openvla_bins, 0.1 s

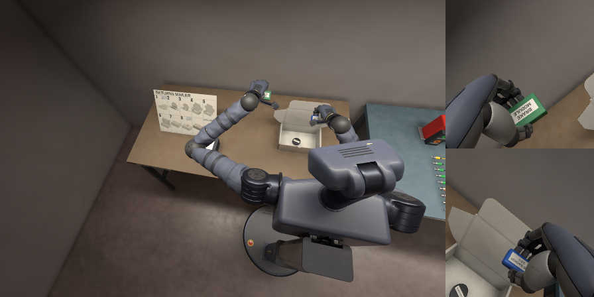R 490 -160 1041, 5 21 98, 2 -98 20, 27, tips 15 26 124, 21 68 125, 4 66 125, -13 64 122, -27 65 109. L 199 -267 980, 25 6 97, -30 95 1, 40, tips 15 -20 124, 21 -75 125, 4 -74 125, -12 -71 122, -28 -71 109. Base. Camera 2022, -10 -45 -89

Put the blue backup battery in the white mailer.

117 132 140 123 126 128 31 128 128 128 128 128 128 128 128 128 128 128 128 128 128 128 128 128 128 128 128 128 65 128 128 128 128 128 128 128 128 128 128 128 128 128 128 128 128 128 128
